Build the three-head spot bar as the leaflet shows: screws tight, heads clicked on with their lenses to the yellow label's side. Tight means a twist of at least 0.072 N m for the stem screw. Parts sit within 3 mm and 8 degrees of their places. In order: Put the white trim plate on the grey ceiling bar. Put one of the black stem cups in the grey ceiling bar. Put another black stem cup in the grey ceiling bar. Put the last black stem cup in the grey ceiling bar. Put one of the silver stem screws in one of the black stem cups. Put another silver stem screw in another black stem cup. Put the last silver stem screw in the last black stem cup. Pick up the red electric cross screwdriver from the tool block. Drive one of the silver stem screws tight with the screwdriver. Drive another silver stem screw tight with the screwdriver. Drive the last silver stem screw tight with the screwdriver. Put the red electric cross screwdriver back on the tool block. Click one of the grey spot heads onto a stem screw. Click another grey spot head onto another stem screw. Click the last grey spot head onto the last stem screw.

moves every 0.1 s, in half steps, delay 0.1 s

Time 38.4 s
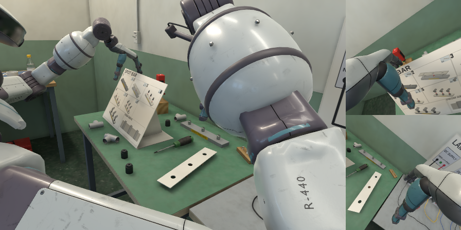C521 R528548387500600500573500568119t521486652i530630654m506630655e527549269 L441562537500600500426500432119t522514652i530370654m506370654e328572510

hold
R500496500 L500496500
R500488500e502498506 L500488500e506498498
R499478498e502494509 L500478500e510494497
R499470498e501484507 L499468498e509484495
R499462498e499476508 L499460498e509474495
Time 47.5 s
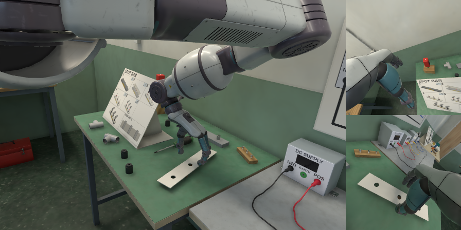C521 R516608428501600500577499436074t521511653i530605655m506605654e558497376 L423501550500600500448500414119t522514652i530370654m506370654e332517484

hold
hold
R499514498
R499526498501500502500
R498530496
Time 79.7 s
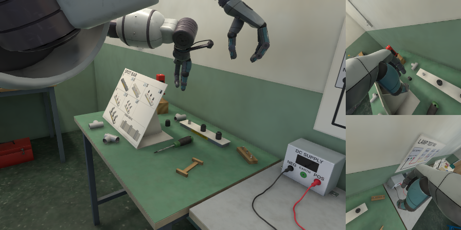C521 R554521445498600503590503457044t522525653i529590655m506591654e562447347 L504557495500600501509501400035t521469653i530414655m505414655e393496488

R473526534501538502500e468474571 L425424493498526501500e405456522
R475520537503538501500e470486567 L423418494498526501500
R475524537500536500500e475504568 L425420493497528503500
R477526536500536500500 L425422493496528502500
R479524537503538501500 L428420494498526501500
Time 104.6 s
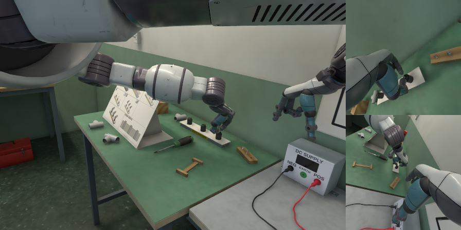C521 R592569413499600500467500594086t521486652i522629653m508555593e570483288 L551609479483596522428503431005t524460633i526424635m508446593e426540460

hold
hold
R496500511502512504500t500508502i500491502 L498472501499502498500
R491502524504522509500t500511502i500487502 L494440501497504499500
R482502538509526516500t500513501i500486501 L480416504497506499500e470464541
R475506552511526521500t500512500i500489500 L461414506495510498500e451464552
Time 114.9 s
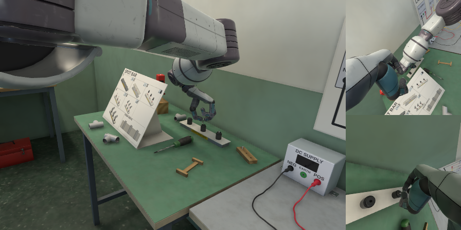C521 R535606498506596472599492491000t524544633i527570636m508555588e525511411 L460510491499600500401499485004t524460633i526424635m508446593e330500486

R505506496
R503504497
R503504497
R501506497
R498504501
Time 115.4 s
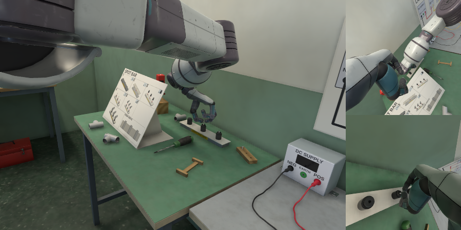C521 R536607497507595471599490491000t524544633i527570636m508555588e525512411 L460510491499600500401499485004t524460633i526424635m508446593e330500486

R499502503
hold
hold
hold
R500506500
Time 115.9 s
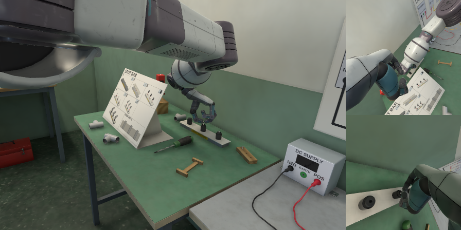C521 R536607498507595471599490491000t524544633i527570636m508555588e525512411 L460510491499600500401499485004t524460633i526424635m508446593e330500486

R500510500t500501500
Ri500499500
Rt500499500i500501500
R500500500
Rt500499500i500501500
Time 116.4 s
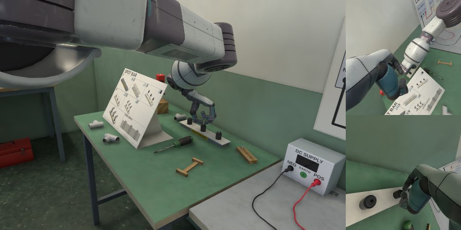C521 R536609498507595471599490491000t524543634i527571636m508555588e525513412 L460510491499600500401499485004t524460633i526424635m508446593e330500486

Rt500498500i500502500
Rt500497500i499503500
Rt500496500i499505500
Rt500498500m500500502
Ri500502499m500500503
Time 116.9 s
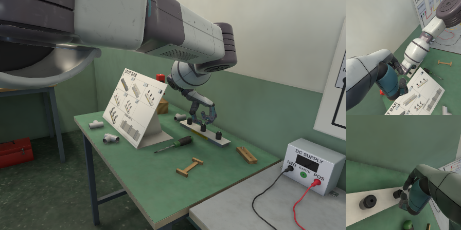C521 R536609498507595471599490491005t524540634i526576636m508554589e525513412 L460510491499600500401499485004t524460633i526424635m508446593e330500486

hold
Rm500500502
Rm500500502
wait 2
R502470499500498500500t501498499i500502500
R505440496500492500500e529456487
R517430484501482502500t500499500e554438468
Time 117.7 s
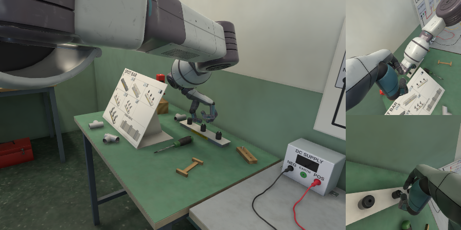C521 R536602498508595471599490494007t524538633i527578635m508554593e528509410 L460510492499600500401499485004t524460633i526424635m508446593e330500486

R527446466500470504500
R543472453499464507500
R551490447499464507500
R556506443497464508500e573474418
R555512441497462508500e567476414
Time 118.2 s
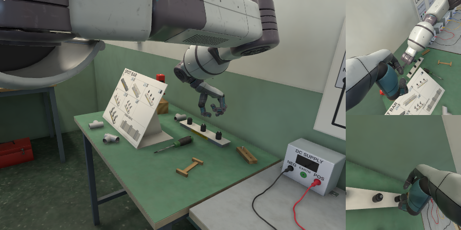C521 R548596486513596473597494525008t524538633i527578635m508554593e547498392 L460510491499600500401499485004t524460633i526424635m508446593e330500486

R555510441499462507500e564480411
R557512440499462507500e559482409
R556516438497462508500e554488409
R557512440498464505500e549488407
R555516441498464505500e543490407
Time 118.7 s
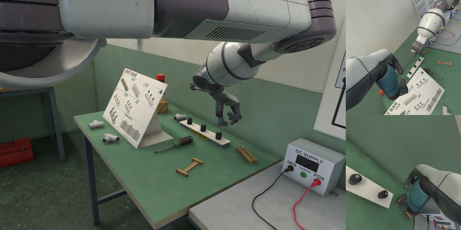C521 R563599470517596476582500557008t524538633i527578635m508554593e562493369 L460510491499600500401499485004t524460633i526424635m508446593e330500486

R554522444496464506500e536494412
R547534453498464505500e526502425
R538548462497468503500
R522552475497476503500
R510550489499484503500
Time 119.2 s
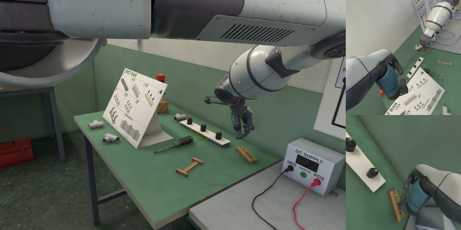C521 R574609459520595478561505579008t524538633i527578635m508554593e569495353 L460510491499600500401499485004t524460633i526424635m508446593e330500486

R505530496
hold
hold
hold
R500512500
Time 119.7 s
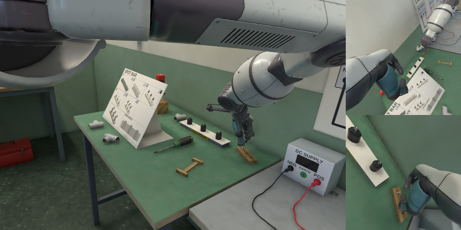C521 R574612458521596479559505581008t524538633i527578635m508554593e569497352 L460510491499600500401499485004t524460633i526424635m508446593e330500486

R499522503
R498524501e496508511
R501516502
R500514500
R499514498
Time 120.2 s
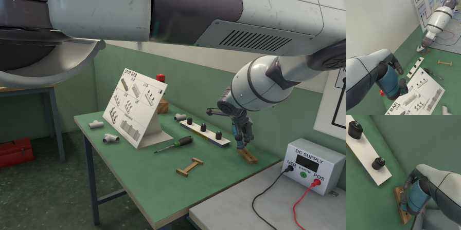C521 R574617459520596479559505581008t524538633i527578635m508554593e568499354 L460510491499600500401499485004t524460633i526424635m508446593e330500486

R500508500
hold
Ri499501501
Rt500502500i499499501
Rt500506500i500496501
Rt500505500
Rt500504500i500495500
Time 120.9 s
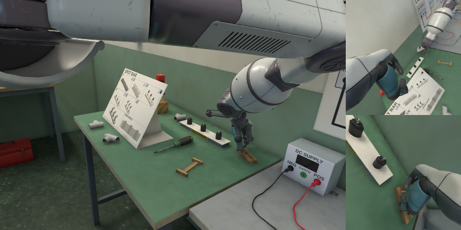C521 R574618459521596479559505581003t524542633i526575635m508554593e568500354 L460510491499600500401499485004t524460633i526424635m508446593e330500486

Rt500503500i500495500
Ri501495500
Rt500499500i500498501
Rt500500499i500500499m500500499
Rm500500497
